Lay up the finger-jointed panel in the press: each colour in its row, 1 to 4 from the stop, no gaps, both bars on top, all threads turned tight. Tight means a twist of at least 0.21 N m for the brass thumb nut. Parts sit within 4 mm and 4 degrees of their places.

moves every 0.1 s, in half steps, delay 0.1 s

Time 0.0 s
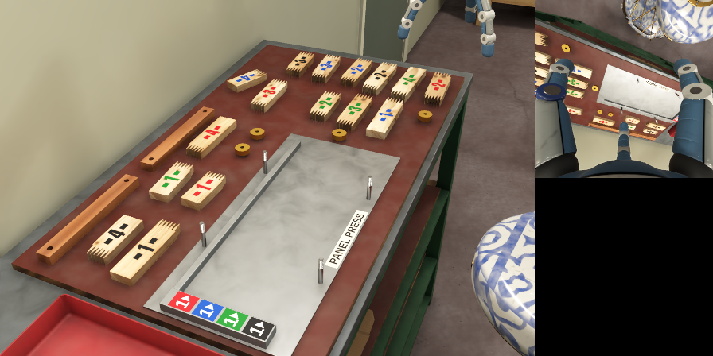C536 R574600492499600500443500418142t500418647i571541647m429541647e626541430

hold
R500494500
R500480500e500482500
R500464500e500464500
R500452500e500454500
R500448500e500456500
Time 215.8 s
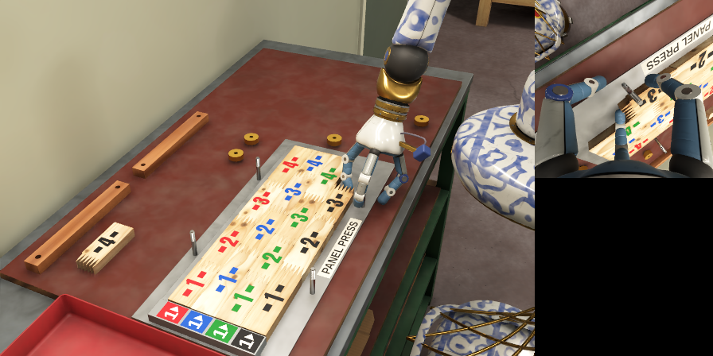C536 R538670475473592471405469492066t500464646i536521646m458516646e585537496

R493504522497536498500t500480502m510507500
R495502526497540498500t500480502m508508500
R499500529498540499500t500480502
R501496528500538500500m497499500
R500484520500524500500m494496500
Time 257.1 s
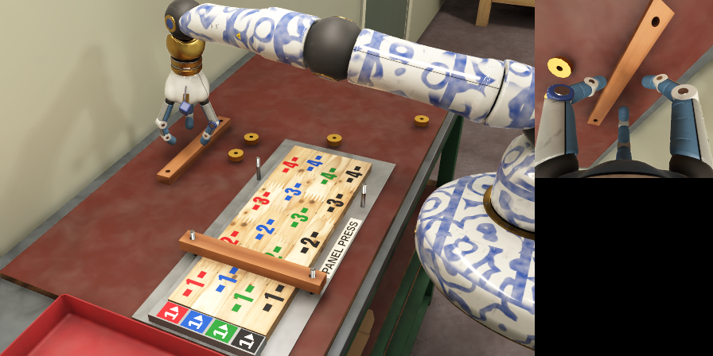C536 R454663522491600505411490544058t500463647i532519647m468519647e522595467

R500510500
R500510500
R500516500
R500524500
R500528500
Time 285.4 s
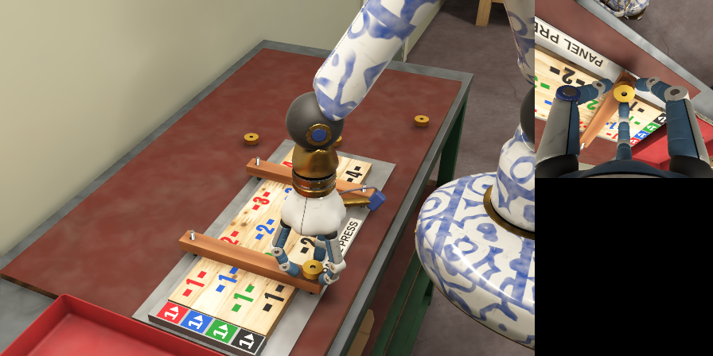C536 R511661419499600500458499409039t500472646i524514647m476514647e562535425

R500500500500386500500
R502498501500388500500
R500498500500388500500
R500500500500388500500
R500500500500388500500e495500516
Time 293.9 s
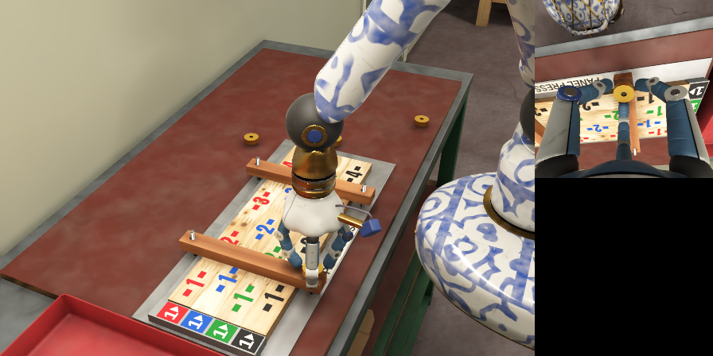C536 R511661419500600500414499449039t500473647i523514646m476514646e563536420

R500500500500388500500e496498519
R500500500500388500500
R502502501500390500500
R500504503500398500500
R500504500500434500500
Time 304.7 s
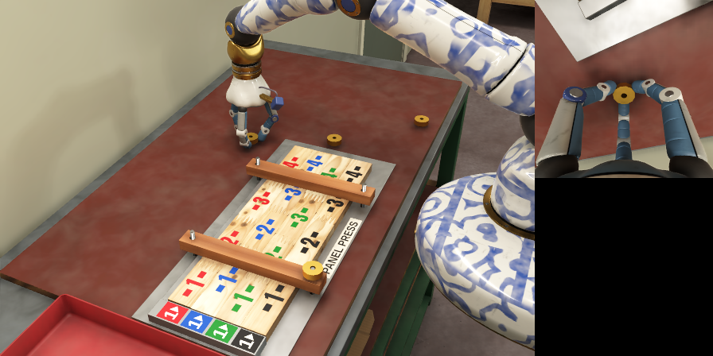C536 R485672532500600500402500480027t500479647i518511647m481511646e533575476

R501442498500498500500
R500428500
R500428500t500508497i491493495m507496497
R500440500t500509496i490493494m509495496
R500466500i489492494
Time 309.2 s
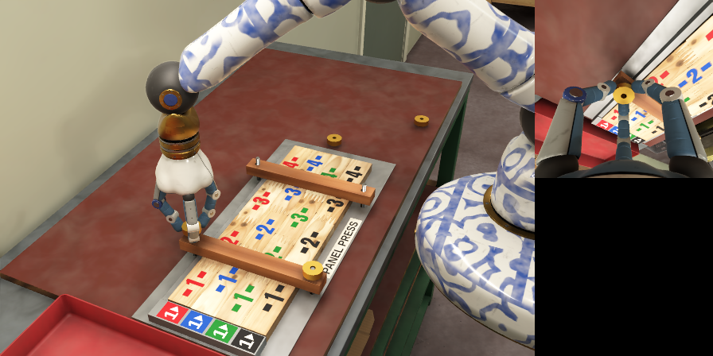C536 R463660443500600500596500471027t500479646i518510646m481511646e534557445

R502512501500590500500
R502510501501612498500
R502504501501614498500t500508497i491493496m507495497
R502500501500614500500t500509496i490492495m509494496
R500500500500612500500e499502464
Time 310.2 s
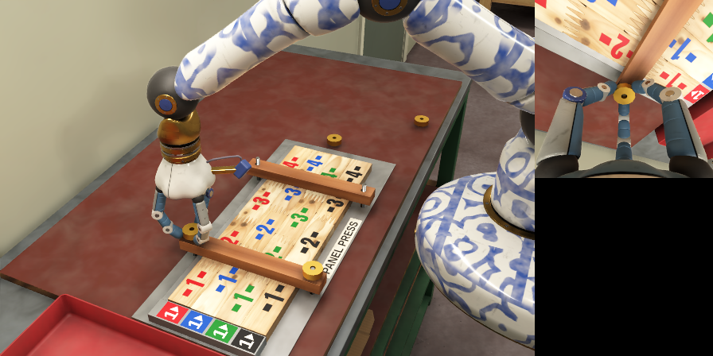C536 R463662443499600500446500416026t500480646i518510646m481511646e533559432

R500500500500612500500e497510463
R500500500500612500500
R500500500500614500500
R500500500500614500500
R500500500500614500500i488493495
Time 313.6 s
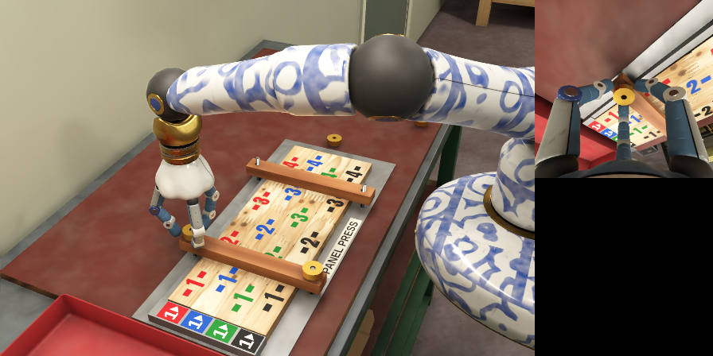C536 R462662443499600500599501485037t500474646i523514647m476513646e530577403

R500494500500456500500e502494504
R500490500500414500500
R500492500500392500500t500499500i501500500
R500496500500386500500
R500498500500386500500m500501500e503480517
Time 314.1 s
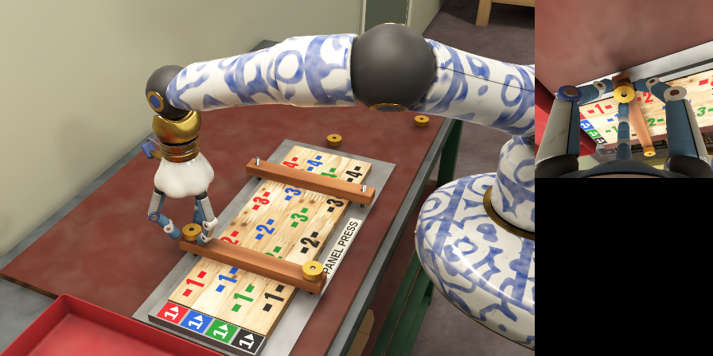C536 R462661443499600500594500534038t500473646i523514647m476513646e531574405

R500498500500386500500
R501500498500386500500
R500500500499388502500
R500498500500388500500e502482524
R500498500500386500500
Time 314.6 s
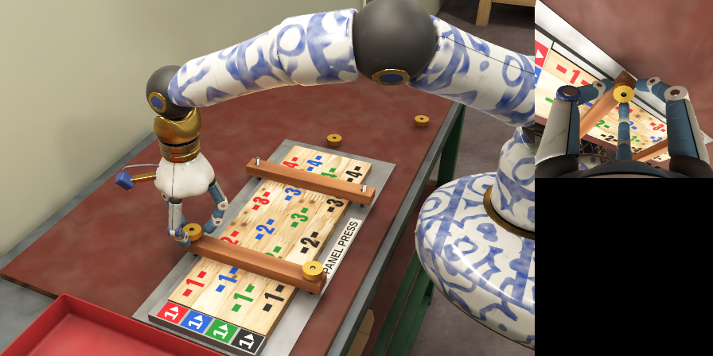C536 R462661443499600501529500596039t500473646i524514647m476514647e532568411

R500500500500386500500
R502500501500388500500e501484526
R502500501500388500500
R500498500500388500500
R500498500498386499500
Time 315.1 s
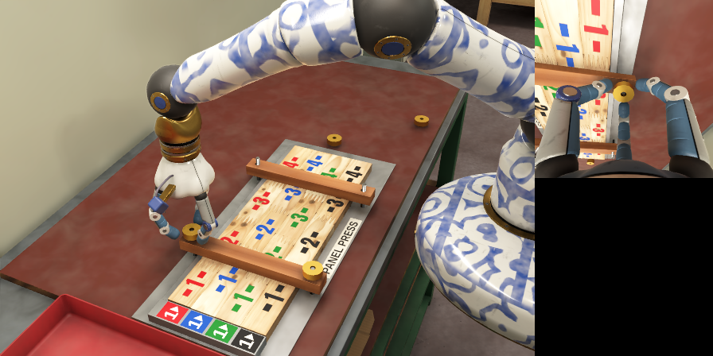C536 R463661443499600501434499575039t500473646i524514647m476514647e532563418

R500498500498386499500e501490526
R502500501500388500500
R503500500500388500500
R502500501500386500500
R500498500500386500500
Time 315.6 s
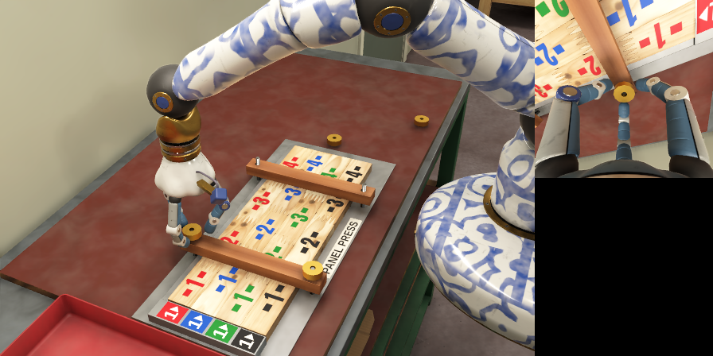C536 R463661443499600500402499482039t500473646i524514647m476514647e533560425

R500500500500388500500
R500500500500388500500e499496524
R499500502500388500500
R500498500500386500500
R500498500500386500500
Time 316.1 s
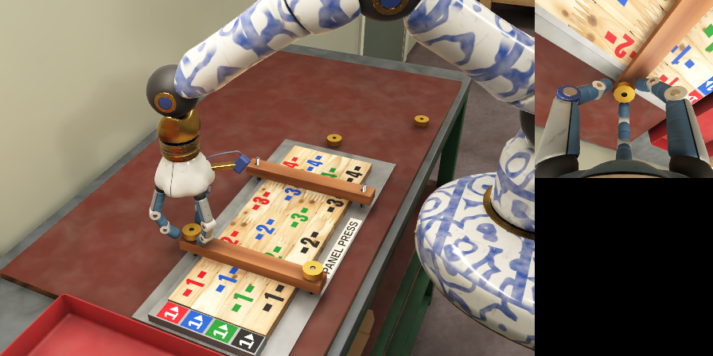C536 R463661443500600500474500404039t500473646i524514647m476514647e533558433

R500500500500388500500
R500500500500388500500
R500500500500388500500e501498526
R502502501500388500500
R500504500500394500500
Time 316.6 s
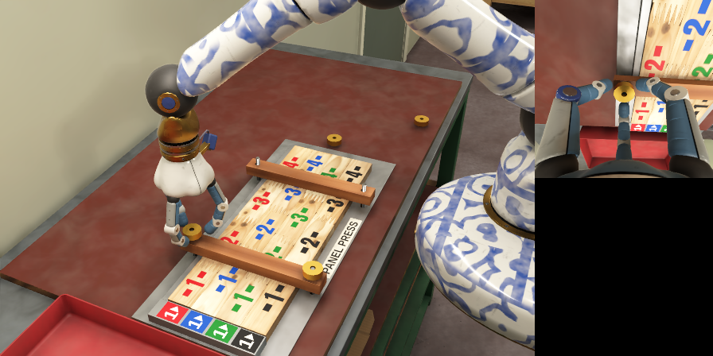C536 R463661443500600501569501427039t500473646i524514647m476514647e533558441

R500504500500432500500
R500502500500474500500
hold
hold
Rt500502500i497498500m502498500
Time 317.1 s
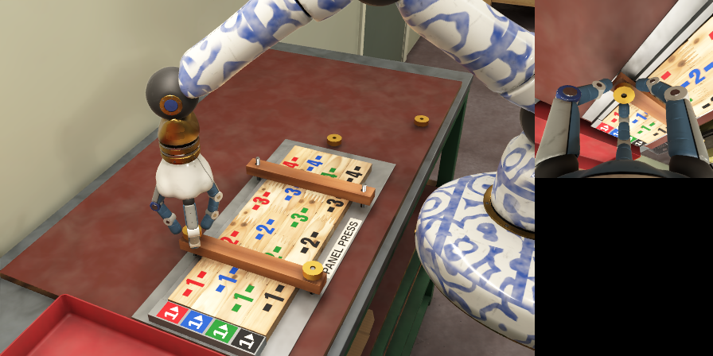C536 R463662443500600501595500470039t500473646i524514647m476514647e533558445

Rt500505500i495497500m504497500
Ri495497500
Rt500505500i495497500m504498500
Rt500501500i499499499m501500500
Rt500505498i492495496m508495496
Rt500511495i484491492m516491492
Rt500515493i480488489m520488489
R500498500500506500500
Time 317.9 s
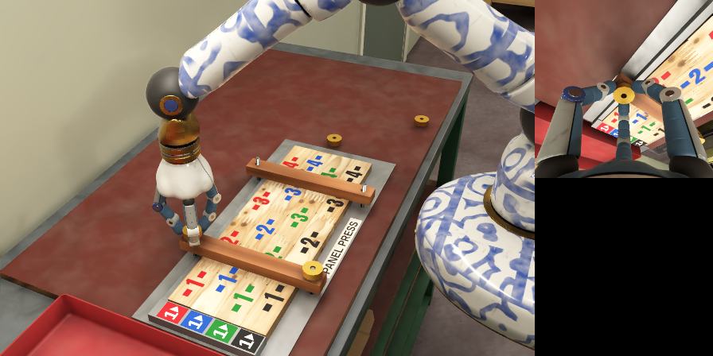C536 R463662443500600501595500469027t500479646i518510646m481511646e533558445

R500498500499544502500i481490489
R500498500499588502500
R500498500500610500500e500500466
R500498500500614500500
R500498500500614500500
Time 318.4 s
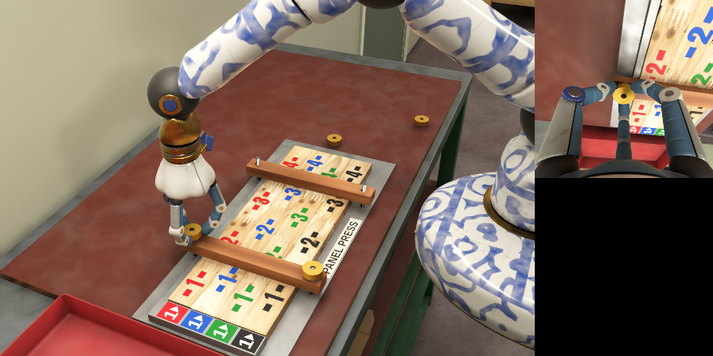C536 R463662443499600500568501426026t500479646i517510646m481511646e533558441

R500498500500612500500
R500498500500612500500
R500498500500614500500e498504466
R499498502500614500500
R499498502500614500500
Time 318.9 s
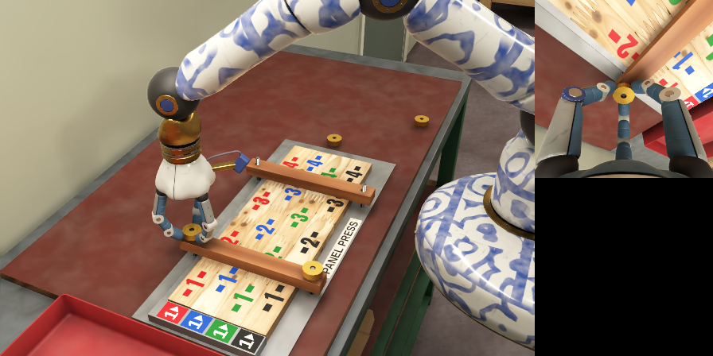C536 R463662443499600500463500407026t500479646i518510646m481511646e533558433

R499498502500614500500
R500498500500614500500e498510466
R502498501500612500500
R502498501500612500500
R500498503500614500500
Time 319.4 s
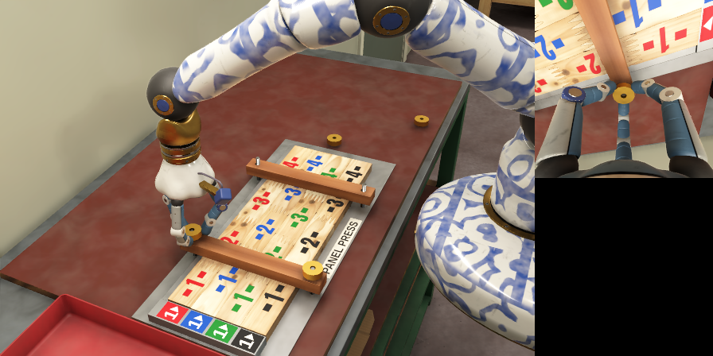C536 R463662443499600500401499483026t500479646i518510646m481510646e533561425

R500498500500614500500
R500498500500614500500e498516466
R502498501500614500500
R502498501500614500500
R500498503500612500500
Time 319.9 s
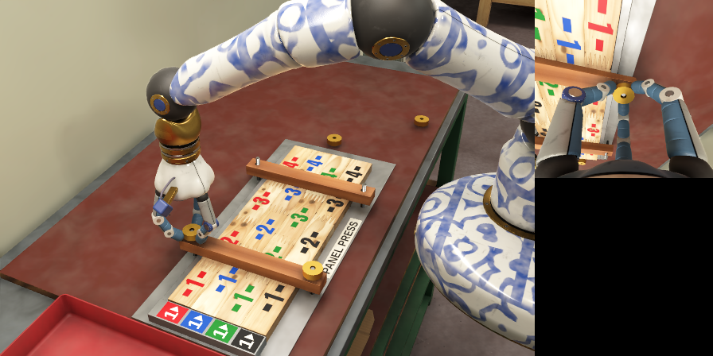C536 R463662443499600500435499576026t500479646i518510646m481510646e532564417

R500498503500612500500
R502498501500614500500e498520469
R500498500500614500500
R500498500500614500500
R502498501500614500500
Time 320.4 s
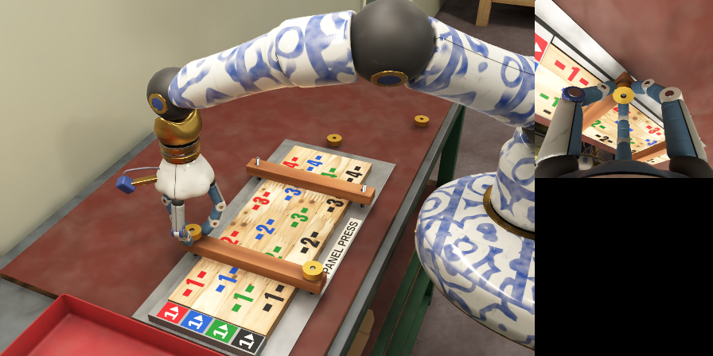C536 R462662443499600500531500595026t500479646i517510646m481510646e531569410

R502498501501612498500
R500498500501612498500e498526476
R500498500500614500500
R500498500500614500500
R500498500500606500500
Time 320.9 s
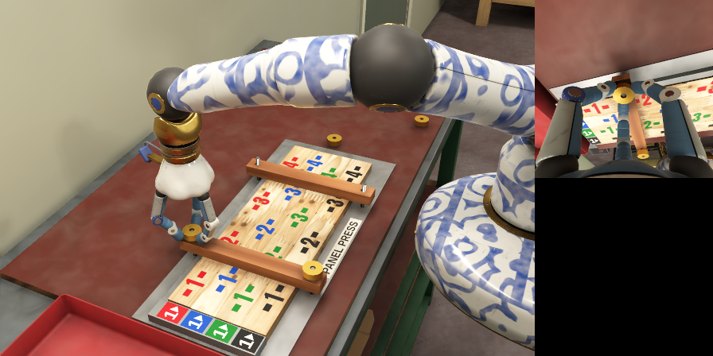C536 R463662443499600500597501523026t500479646i517510646m481510646e531574405

R500498500500568500500t500515493i482490491
R500498500500526500500
hold
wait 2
R500498500500500500500
Rt500507497i491494496m510495496
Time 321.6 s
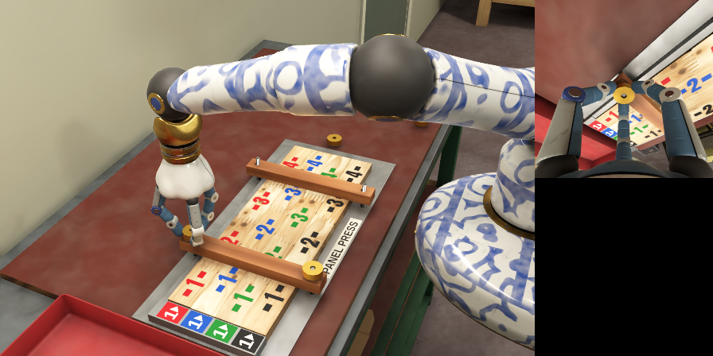C536 R462662443499600500599501483027t500479646i518511646m481511646e530577403

Rt500499500i499500500m501500500
Ri501500500m499500500
Rt500499500i501501500m499501500
Rt500498499i501501499m499501499
Rt500497500i502501500m498501500
Ri503501500m498501500
Ri503501500m498501500
R502498501500476500500t500498500e500502497
R502496501500432500500i502501500m499501500
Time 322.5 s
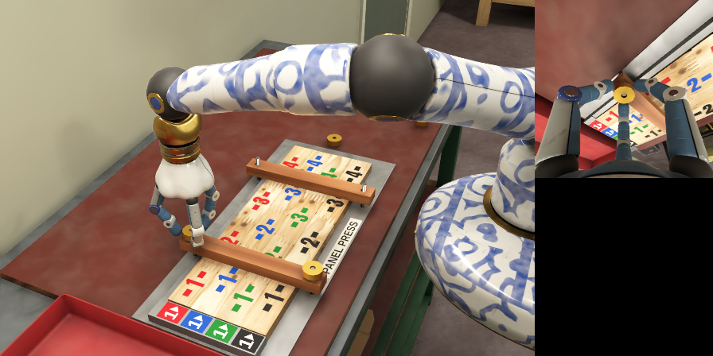C536 R462661443499600500599501484036t500475646i522513647m477513646e530576403

R500496500500400500500
R500496500500388500500t500499501
R499498502500386500500
R500498500500386500500e504480518
R500498500500388500500
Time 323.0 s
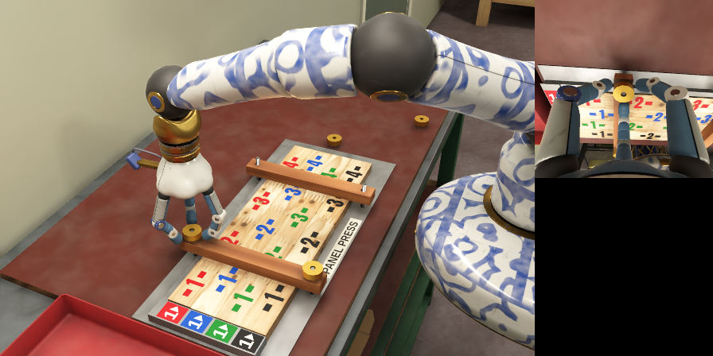C536 R462661443499600500573500569039t500472647i524514647m477513646e531572407

R501498498500388500500
R500500500499386502500
R500500500499386502500e503480522
R500498500500386500500
R500500500500386500500
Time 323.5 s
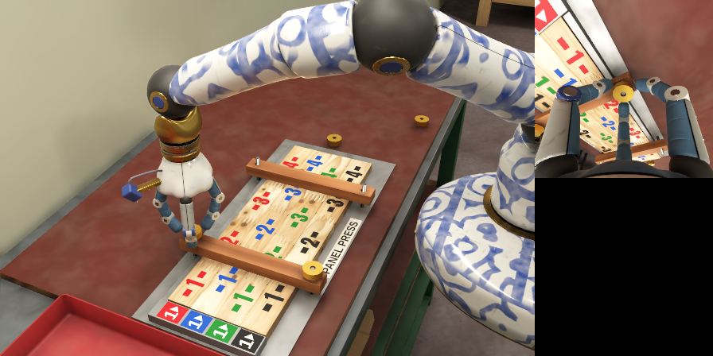C536 R462661443499600500490500599039t500472647i524514647m477513646e532567412

R502500501500386500500
R502500501500388500500e502486524
R500498500500388500500
R500498500500386500500
R500498500500386500500
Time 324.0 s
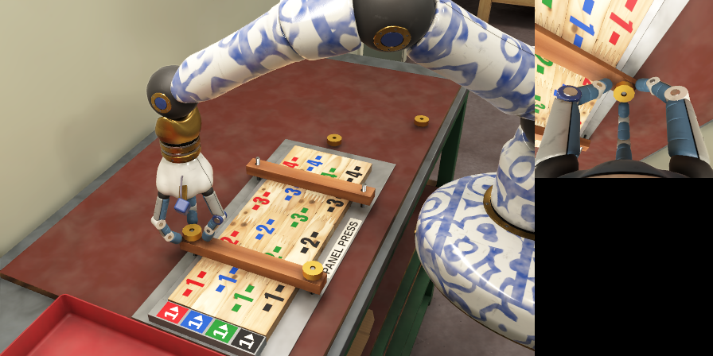C536 R463661443499600500410499543039t500472647i524514647m477513646e532563419

R502498501500388500500
R500500500500388500500e501492526
R500500500500386500500
R501500498500386500500
R502500501500386500500
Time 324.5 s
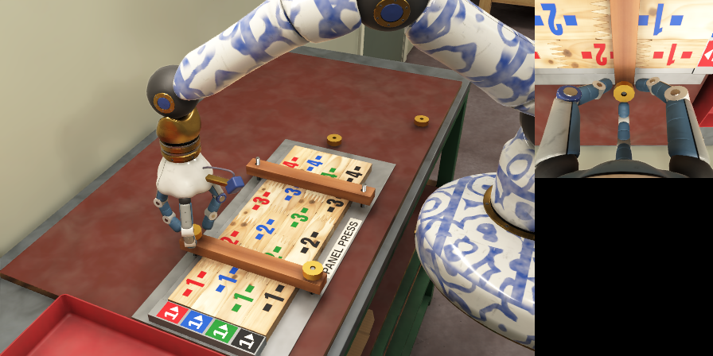C536 R463661443499600500417499445039t500472647i524514647m477513646e533560427

R500500503500388500500
R500498500500388500500e499496524
R500498500500386500500
R500500500500386500500
R500500500500388500500
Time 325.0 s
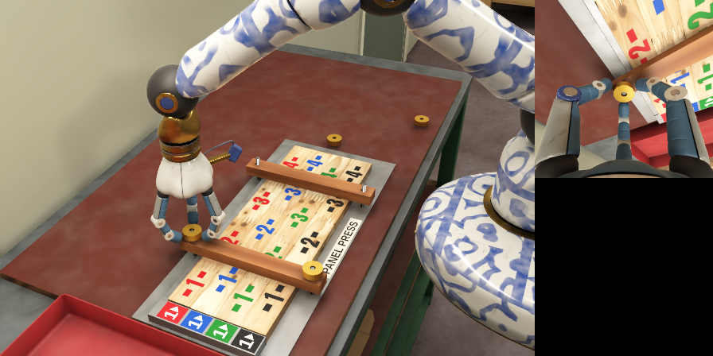C536 R463661443499600500504500400039t500472647i524514647m477513646e533558435

R500500500500388500500
R500500500500386500500
R500504500500386500500e499502524
R500504500500412500500
R500502500500454500500
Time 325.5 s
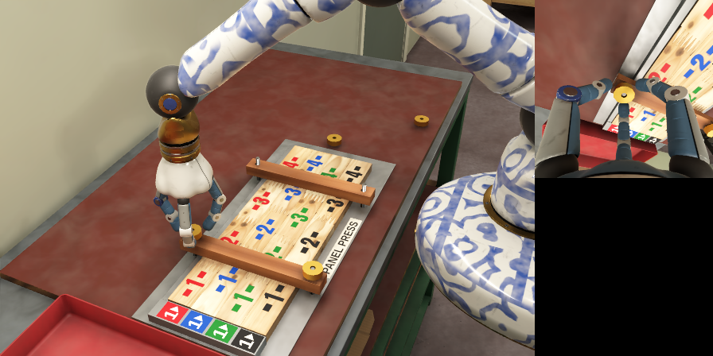C536 R463662443500600500591500459039t500472647i524514647m477513646e533558443

hold
hold
hold
Rt500506500i496497500m504498500
hold
Rt500506500i496497500m504498500
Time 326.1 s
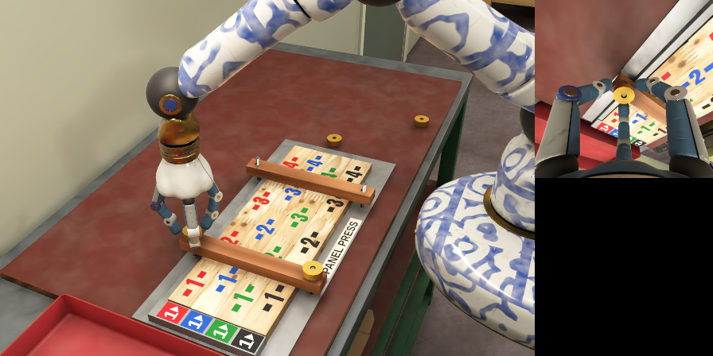C536 R463662443500600500595500470037t500474647i523514647m477513646e533558444

Rt500504500i495497500m500500501
Rt500504498i496498498m504497498
Rt500507496i492495495m510494495
Rt500510495i488493494m514492493
Rt500511495i487493494m514492493
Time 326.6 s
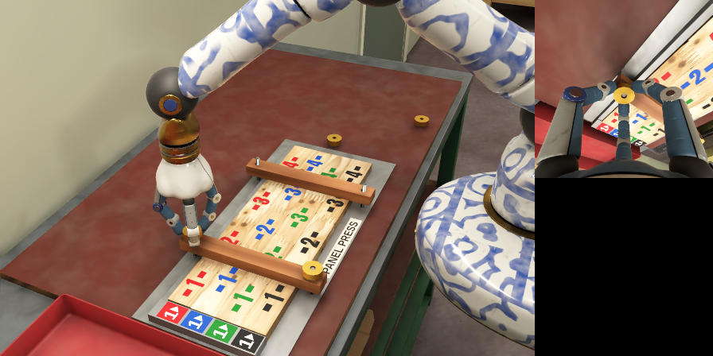C536 R463662443500600500595500470027t500479646i519510646m480511646e533558444

R501498498500524500500
R501498498500568500500
R501498498500602500500
R501498498500612500500t500511495i486494493m514491493
R501498498500614500500t500513494i484493492m516490492
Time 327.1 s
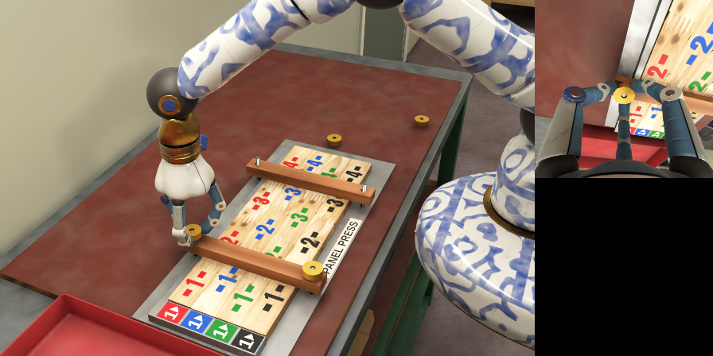C536 R463662443500600500575500434026t500480646i519509646m481511646e533558441

R500498500500614500500t500514494i482492491m517489491e500502463
R500498500500614500500t500515493i481492490m518488490
R501498498500612500500
R500498500500612500500i480492490
R500498500500614500500
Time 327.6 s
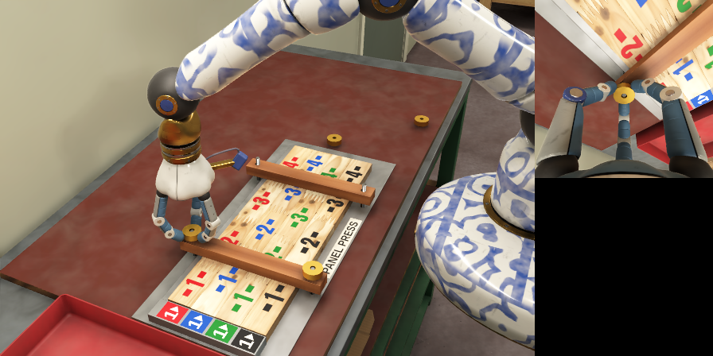C536 R463662443499600500473500404026t500480646i519509646m482511646e533559433

R500498500500614500500
R500498500500614500500e498510466
R500498500500614500500
R500498500500614500500
R500498500500612500500
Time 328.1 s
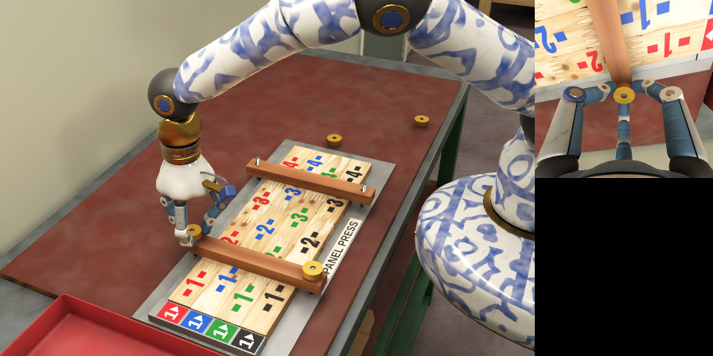C536 R463662443499600500403499474026t500480646i519509646m481511646e533560425

R500498500500612500500
R499500502500614500500i480493490e496516468
R499498502500614500500
R499498502500614500500
R499500502500614500500
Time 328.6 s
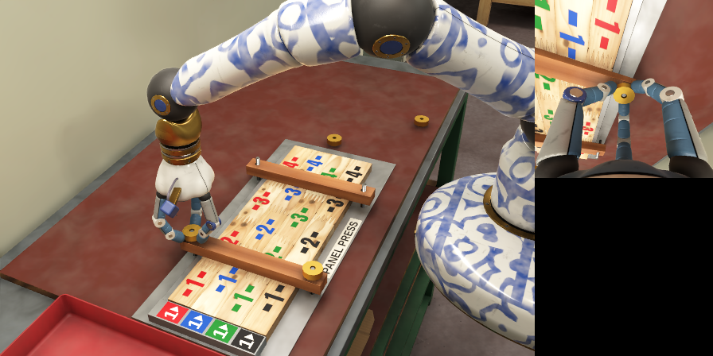C536 R463662443499600500427499569026t500480646i518510646m481511646e532564418

R502500501500614500500e497520470
R500498503500612500500
R500498503500612500500
R500498503500614500500
R502500501500614500500i480494490m516487490e497522473
